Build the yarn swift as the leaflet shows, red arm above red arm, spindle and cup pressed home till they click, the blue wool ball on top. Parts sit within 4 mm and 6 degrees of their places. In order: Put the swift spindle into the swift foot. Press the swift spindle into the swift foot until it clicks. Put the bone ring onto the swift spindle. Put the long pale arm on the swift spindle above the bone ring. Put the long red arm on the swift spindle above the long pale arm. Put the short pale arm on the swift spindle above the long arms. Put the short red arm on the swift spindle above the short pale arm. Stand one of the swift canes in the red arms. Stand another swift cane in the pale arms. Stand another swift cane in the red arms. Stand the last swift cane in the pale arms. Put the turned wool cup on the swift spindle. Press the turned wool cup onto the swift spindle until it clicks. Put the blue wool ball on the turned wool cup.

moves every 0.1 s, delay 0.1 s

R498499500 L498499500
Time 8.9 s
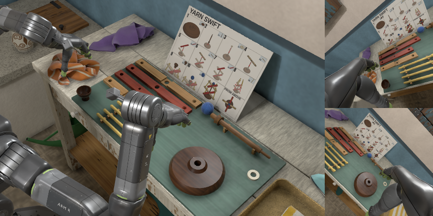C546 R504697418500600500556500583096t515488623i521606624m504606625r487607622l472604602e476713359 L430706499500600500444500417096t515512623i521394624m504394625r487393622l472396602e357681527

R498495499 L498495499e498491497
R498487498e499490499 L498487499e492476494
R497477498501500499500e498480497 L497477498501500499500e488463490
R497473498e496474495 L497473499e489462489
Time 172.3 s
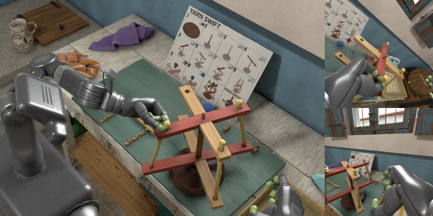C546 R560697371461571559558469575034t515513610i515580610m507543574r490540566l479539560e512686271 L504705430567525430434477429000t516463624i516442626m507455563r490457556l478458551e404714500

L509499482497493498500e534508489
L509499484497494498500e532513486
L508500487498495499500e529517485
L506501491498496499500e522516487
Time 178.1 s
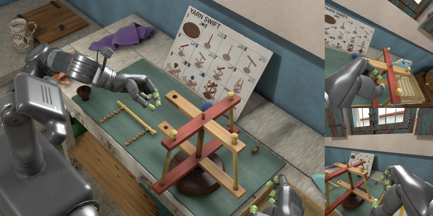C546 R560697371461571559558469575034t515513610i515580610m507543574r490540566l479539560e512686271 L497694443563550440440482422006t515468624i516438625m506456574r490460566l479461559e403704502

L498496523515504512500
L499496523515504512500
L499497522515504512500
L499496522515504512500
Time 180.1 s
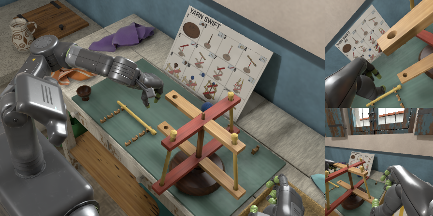C546 R560697371461571559558469575034t515513610i515580610m507543574r490540566l479539560e512686271 L494733480496600504428500431010t515471625i515436626m506456575r490459566l478461560e409697501

L499556506504501503500e501525499
L499552506504501502500e501523498
L499533504
hold
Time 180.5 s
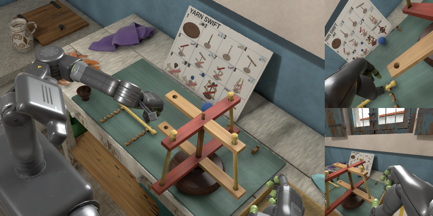C546 R560697371461571559558469575034t515513610i515580610m507543574r490540566l479539560e512686271 L493756483491599509427500432010t515471625i515436626m506456575r490459566l478461560e409707500

L499500500501500500500
hold
hold
L498509502
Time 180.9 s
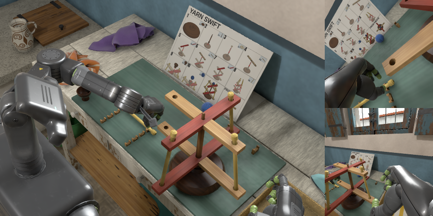C546 R560697371461571559558469575034t515513610i515580610m507543574r490540566l479539560e512686271 L493759483491599511427501432010t515471625i515436626m506456575r490459566l478461560e410708500

L497517503
L497519503
L498513502
L498510501
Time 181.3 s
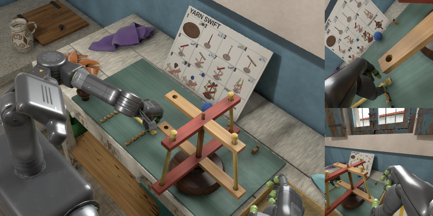C546 R560697371461571559558469575034t515513610i515580610m507543574r490540566l479539560e512686271 L493764484491599511427501432010t515471625i515436626m506456575r490459566l478461560e409711500

L498510501
L498509502
L498508502
L498505501
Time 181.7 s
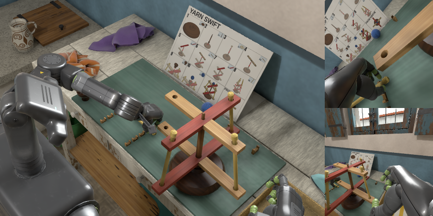C546 R560697371461571559558469575034t515513610i515580610m507543574r490540566l479539560e512686271 L492769484491599511427501432010t515471625i515436626m506456575r490459566l478461560e408714499

L499502500
hold
Lt500496500i500504500
Lt500494500i500506500
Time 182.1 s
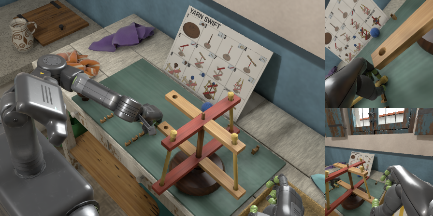C546 R560697371461571559558469575034t515513610i515580610m507543574r490540566l479539560e512686271 L492770484491599511427501432010t515471625i515436626m506456575r490459566l478461560e408714499

Lt500494500i500506500
Lt500494500i501506500
Lt500498500i500502500
Lt501494498i501507498m500500499l500500499
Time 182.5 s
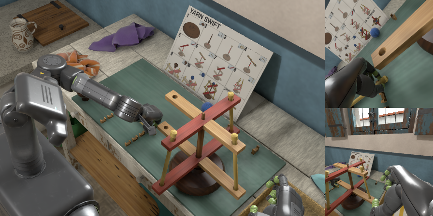C546 R560697371461571559558469575034t515513610i515580610m507543574r490540566l479539560e512686271 L492770484491599511427501432002t515465625i516441626m506456575r490459566l478461560e408714499

Lt501489496i502512495m500500497r500500497l501500497
Lt502485495i503515494
Lt501485495m500500497r500500497
Lt501485495i502515495m500500497r500500497l501500497
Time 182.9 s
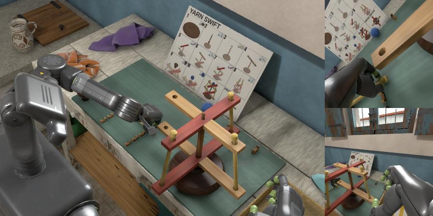C546 R560697371461571559558469575034t515513610i515580610m507543574r490540566l479539560e512686271 L492770484491599511427501432000t515464625i517443625m506456572r490460563l479461557e408714499

Lm500500497
Lm500500497r500500497
Lm500500497r500500497l500500498
hold
L498495502498500499500t502485495m500500497r500499497l500499498
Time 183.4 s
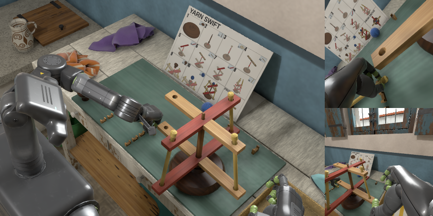C546 R560697371461571559558469575034t515513610i515580610m507543574r490540566l479539560e512686271 L492770484491599511427501432000t515464624i516443626m506456568r491460560l479461554e408714499

L497486503495500496500
L495475505491500492500m500500497r499499498l500499499
L493466507487500489500e467487507
L492460508485500487500e462485506
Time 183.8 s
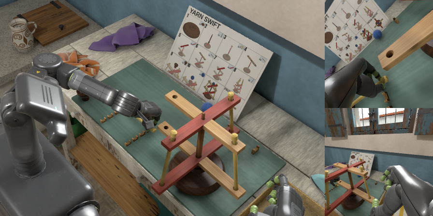C546 R560697371461571559558469575034t515513610i515580610m507543574r490540566l479539560e512686271 L491765485496600505427500432000t515464625i516443626m507456565r490459557l479460552e403713500

L492456508485500486500m500499498r500498499l500499499e461485504
L494452506485501487500
L497446504486502490500
L500442502487503492500
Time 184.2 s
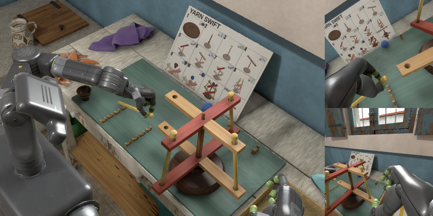C546 R560697371461571559558469575034t515513610i515580610m507543574r490540566l479539560e512686271 L489748487514598484427500432000t515464625i516443626m507455563r490457556l478459551e388707502

L501440500488504494500
L501441499489504495500
L502441499489504495500
L502442499489504494500e504483500
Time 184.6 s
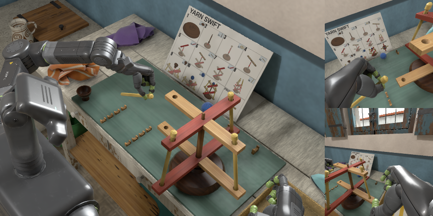C546 R560697371461571559558469575034t515513610i515580610m507543574r490540566l479539560e512686271 L490724486522592467423496436000t515464625i516443626m507455562r490457556l478459551e385701502

L502442500489504494500e504483500
L501441500489504494500e508482499
L501441499489504495500
L502441499489504495500
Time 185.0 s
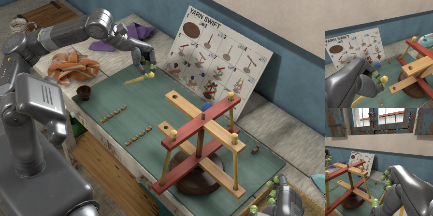C546 R560697371461571559558469575034t515513610i515580610m507543574r490540566l479539560e512686271 L491701485527584453419493441000t515464625i516443626m507455562r490457556l478459551e387694502

L502443499489503495500
L502441499489503494500
L501441499489504494500
L503442497489504494500
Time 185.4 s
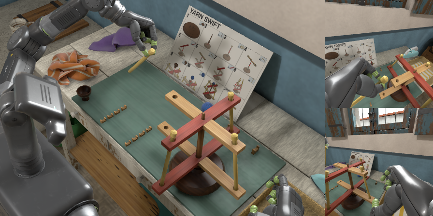C546 R560697371461571559558469575034t515513610i515580610m507543574r490540566l479539560e512685271 L492676484531573439416491446000t515464625i516443626m507455562r490457556l478459551e394687501

Re499500500 L507445494488504494500e521478494
L515454485487504493500
L525468474486503492500
L534484464487503492500
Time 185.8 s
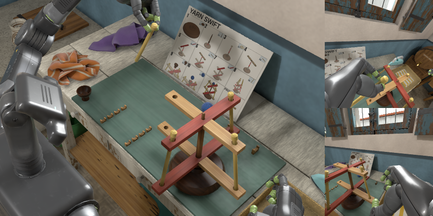C546 R560697371461571559558469575034t515513610i515580610m507543574r490540566l479539560e512685271 L496654480532559426412490453000t515464625i516443626m507455562r490457556l478459551e403679499

L538498460488503493500
L539507459488502493500
L539510458488502493500e524516496
L530507467491501494500
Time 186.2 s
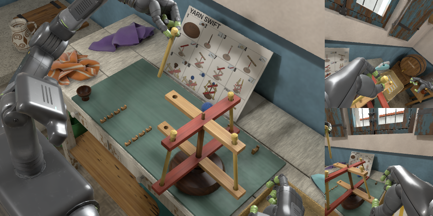C546 R560697371461571559558469575034t515513610i515580610m507543574r490540566l479539560e511685271 L511651465534542416409491459000t515464625i516443626m507455562r490457556l478459551e414683498

L515503483
L503500496498500499500
hold
hold
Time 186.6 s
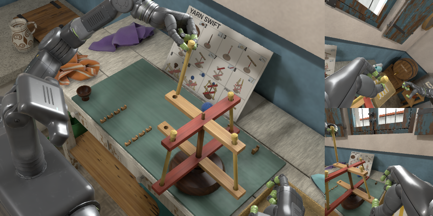C546 R560697371461571559558469575034t515513610i515580610m507543574r490540566l479539560e511686271 L520653456535534413408492460000t515464625i516443626m507455562r490457556l478459551e419686496

hold
hold
L498504502501500501500
L497509503502500501500
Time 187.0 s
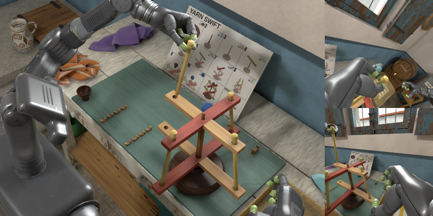C546 R560697371461571559558469575034t515513610i515580610m507543574r490540566l479539560e511686271 L520653456535533412408492461000t515464625i516443626m507455562r490457556l478459551e419686496

L497511503
L497510502501500500500
L497509502
L497508503
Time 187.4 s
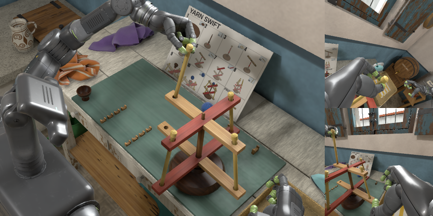C546 R560697371461571559558469575034t515513610i515580610m507543574r490540566l479539560e511686271 L519657457535535413409492460000t515464625i516443626m507455562r490457556l478459551e418688497

L497504502
hold
hold
hold
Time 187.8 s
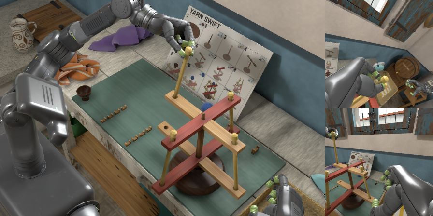C546 R560697371461571559558469575034t515513610i515580610m507543574r490540566l479539560e511686271 L518659457535535413409492460000t515464625i516443626m507455562r490457556l478459551e417689498

L497512502
L495525504
L494532506
L494531506
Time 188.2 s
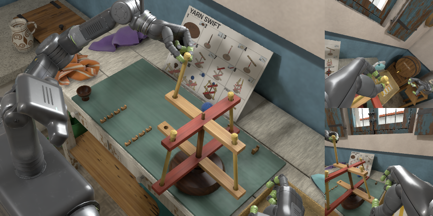C546 R560697371461571559558469575034t515513610i515580610m507543574r490540566l479539560e512686271 L518666458535536413409492460000t515464625i516443626m507455562r490457556l478459551e415693499

L494531506e487517504
L494531506
L494531505
L494532505
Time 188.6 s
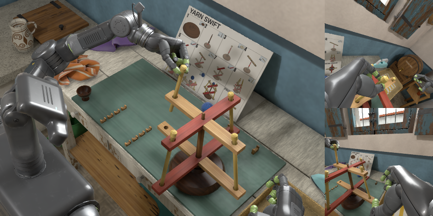C546 R560697371461571559558469575034t515513610i515580610m507543574r490540566l479539560e511686271 L516679460535535413409492460000t515464625i516443626m507455562r490457556l478459551e410701500

L494532506
L494531506
L494531506
L495529506
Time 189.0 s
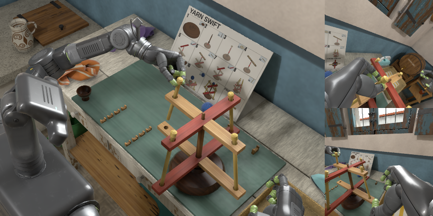C546 R560697371461571559558469575034t515513610i515580610m507543574r490540566l479539560e511686271 L514692462535535413409492460000t515464625i516443626m507455562r490457556l478459551e405709501

L496519504
hold
hold
hold
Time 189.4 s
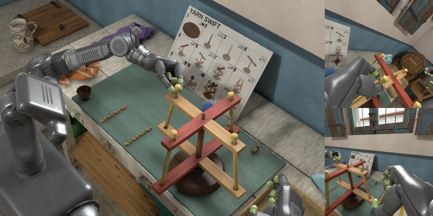C546 R560697371461571559558469575034t515513610i515580610m507543574r490540566l479539560e511686271 L513699464535535413409492460000t515464625i516443626m507455562r490457556l478459551e402714501

hold
L498505502499500499500
L497510503
L497512503e494504500
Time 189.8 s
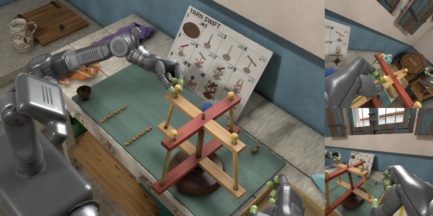C546 R560697371461571559558469575034t515513610i515580610m507543574r490540566l479539560e511686271 L513700464535535413409493460000t515464625i516443626m507455562r490457556l478459551e402714501

L498509502
L498506501
hold
hold
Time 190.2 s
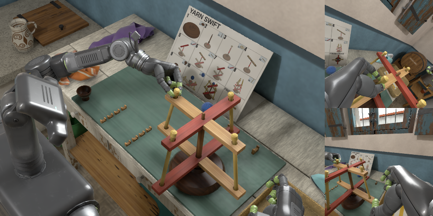C546 R560697371461571559558469575034t515513610i515580610m507543574r490540566l479539560e511686271 L512703464535535413408493460000t515464625i516443626m507455562r490457556l478459551e400716500

hold
Lt501492498i501508498
Lt501500500i500501500
Lt500501500i500499500
Lt500502500i500499500
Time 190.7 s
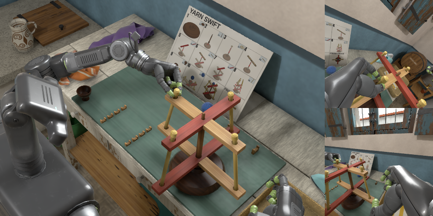C546 R560697371461571559558469575034t515513610i515580610m507543574r490540566l479539560e511686271 L512703464535535413409493460002t515466625i516442626m507455562r490457556l478459551e400716500

Lt500502500i500498500
Lt500502500i499497500
Lt500507499i499491499m500501504r500501504l500500502
Ll500501503
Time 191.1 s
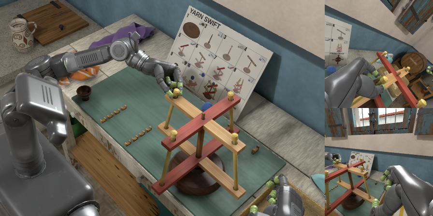C546 R560697371461571559558469575034t515513610i515580610m507543574r490540566l479539560e511686271 L512703464535535413409493460006t515468625i515440626m507455562r490457556l478459551e400716500

Lm500501508r500502507l501502506
Lt500502500i500498500m500500505
Lr500499503l500500503
Lm500500502r500500502l500500502
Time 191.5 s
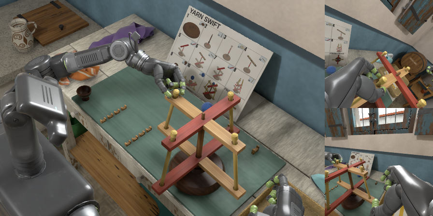C546 R560697371461571559558469575034t515513610i515580610m507543574r490540566l479539560e511686271 L512703464535535413408493460015t515474624i515432625m507456570r490459563l479461557e400716500

Lm500500502r500500502l500500502
Lr500501502
Lm499500502
Lm499500502r500501501l500500501
hold
L499499501m500500502
L497496505
L495492511
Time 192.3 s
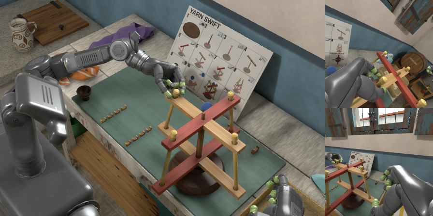C546 R560697371461571559558469575034t515513610i515580610m507543574r490540566l479539560e511686271 L512703465535535413409493460015t515474624i515432626m506457574r490460566l478461560e400716500

L492488517
L491484521
L489474525
L489468526500500500500
